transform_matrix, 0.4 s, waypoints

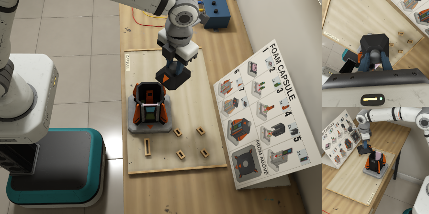R 613 11 258, 0 -1 -100, 69 -72 0, 28. Base. Camera 531 -489 911, 5 48 -87, 100 -3 4
matrix: 0.724 0.690 -0.002 0.613 0.690 -0.724 -0.006 0.011 -0.005 0.003 -1.000 0.258; gripper: 0.028
base: 0.000 0.000 0.000

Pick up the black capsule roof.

matrix: 0.142 0.990 -0.003 0.555 0.990 -0.142 -0.009 -0.016 -0.009 -0.002 -1.000 0.259; gripper: 0.025
